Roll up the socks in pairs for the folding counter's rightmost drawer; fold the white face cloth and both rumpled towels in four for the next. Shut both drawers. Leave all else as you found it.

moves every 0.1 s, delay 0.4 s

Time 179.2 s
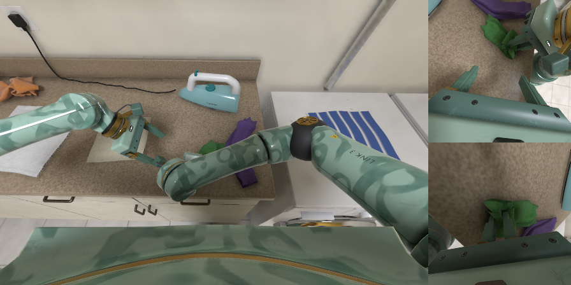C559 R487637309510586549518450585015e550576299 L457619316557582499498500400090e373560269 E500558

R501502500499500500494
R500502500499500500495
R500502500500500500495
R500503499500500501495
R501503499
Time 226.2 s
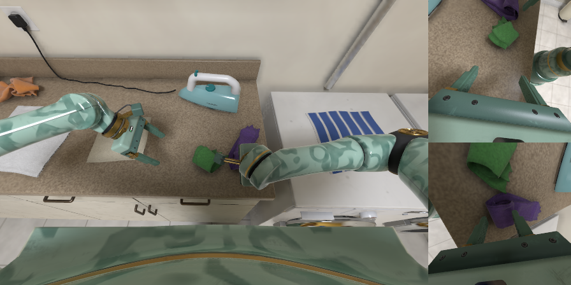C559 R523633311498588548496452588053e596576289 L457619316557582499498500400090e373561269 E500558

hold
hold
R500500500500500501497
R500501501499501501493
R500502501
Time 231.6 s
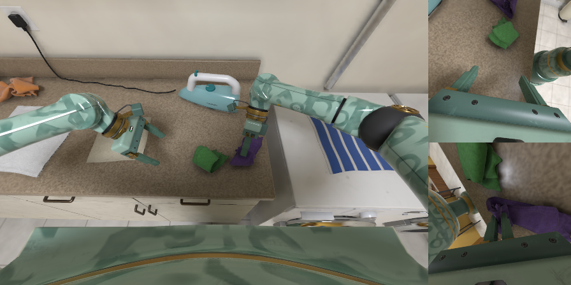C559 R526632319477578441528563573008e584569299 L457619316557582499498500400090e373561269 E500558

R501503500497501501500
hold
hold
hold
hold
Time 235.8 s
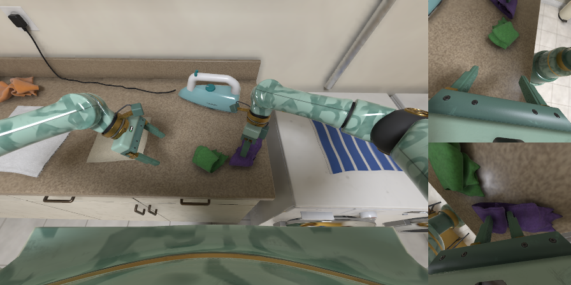C559 R528635323484593467541537584032e592568297 L457619316557582499498500400090e373561269 E500558

R500489499506499497500
R499491496509498496506
R497493493512498495500
R496494492514497494506
R496495491515497494500
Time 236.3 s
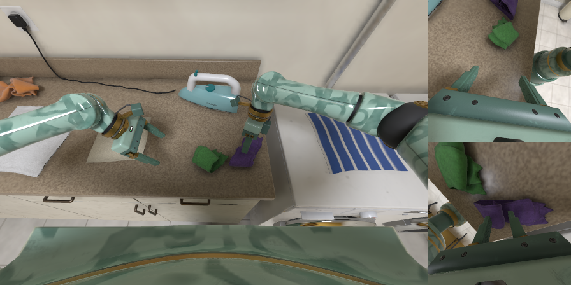C559 R529630324487595472541531586037e593564297 L457619316557582499498500400090e373561268 E500558

R496495491515497494505
R497494492514498494500
R497495492512498494500
R497496494510498495500
R498497496507498497500
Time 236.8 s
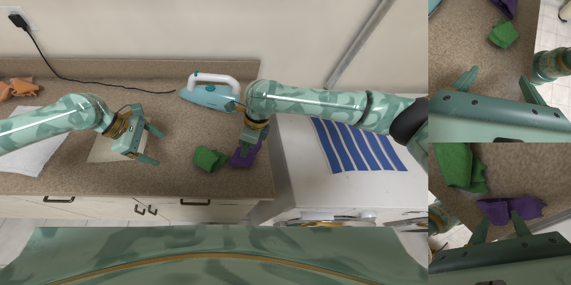C559 R527626320498600496538504592054e595561298 L457619316557582499498500400090e373561269 E500558

R499498498
R500499499501500500503
hold
hold
hold
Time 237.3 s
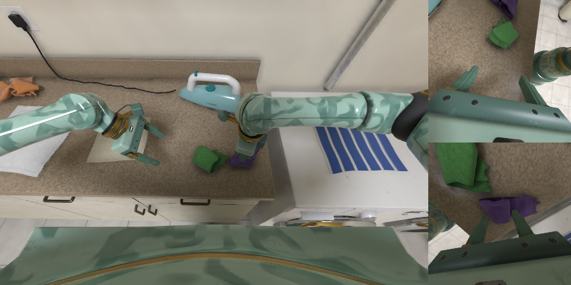C559 R526625318505599512535487593054e594559299 L457619316557582499498500400090e373561269 E500558

hold
R500501498502498499500
R499502497505497498500
R498504495508495498500
R499505494510494497500
R499506493512493497500
R499506492513492497500
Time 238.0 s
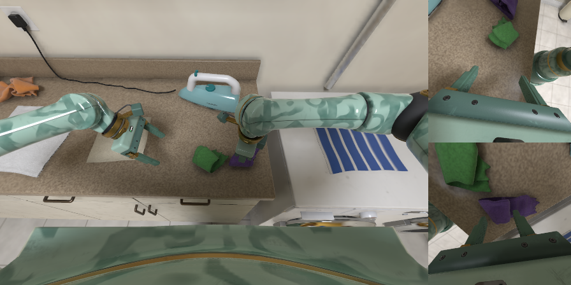C559 R525625317506599516533483593057e593560299 L457619316557582499498500400090e373561268 E500558

R498507492512492497500
R498507494511493497500
R498508497510495497500
R499510498508496498500
R500511500506498499500
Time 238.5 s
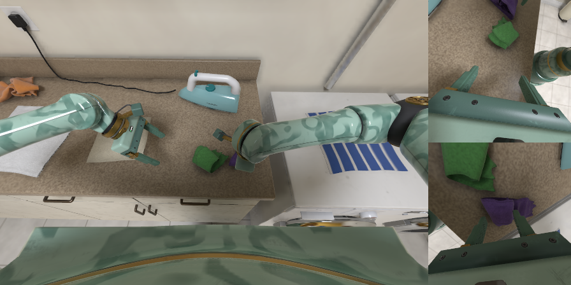C559 R525628314507593536520463591057e591564298 L457619316557582499498500400090e373561269 E500558

R501511502504499499500
R501509503
R500506502501500500500
R500503501
R500501500
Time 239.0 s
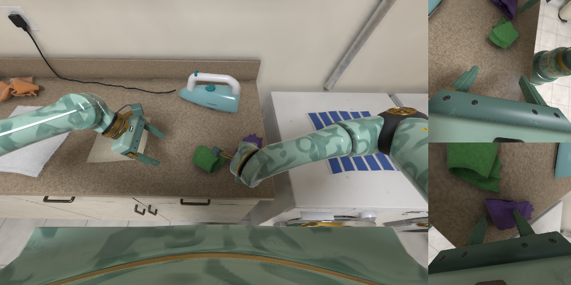C559 R524634313508587548513451586057e589569297 L457619316557582499498500400090e373561269 E500558

hold
hold
R500500500500500500495
R500501500500500501490
hold
R500501500500500500496
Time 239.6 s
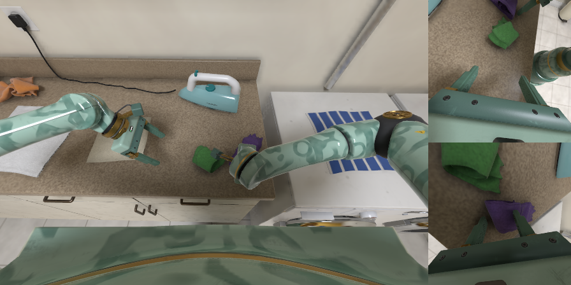C559 R524635314508587549513450586057e589570296 L457619316557582499498500400090e373561269 E500558

hold
R500501500500500500493
hold
R501501501500500500497
R500501501
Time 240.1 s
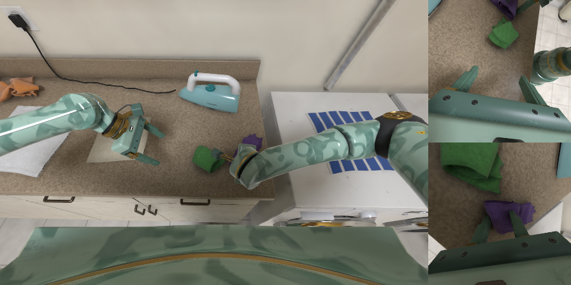C559 R524636314508587549513450586043e589570296 L457619316557582499498500400090e373561269 E500558

R500501501500500500494
R500501500
R500501500500500500497
R500502500
R500502501501500500494
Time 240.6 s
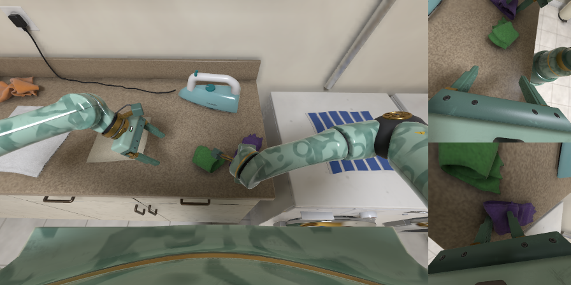C559 R524637315508587549513450586027e589570296 L457619316557582499498500400090e373561269 E500558

hold
R501501500500500500496
R501501500
hold
R500501501
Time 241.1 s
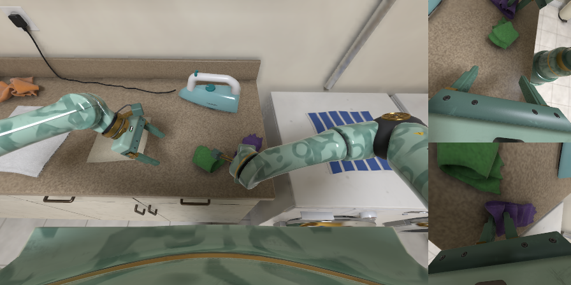C559 R524637315508586550513449585018e589571296 L457619316557582499498500400090e373561269 E500558

R500501500500500500494
R500501500
hold
R500501500500500500495
R500501500500500500495
hold
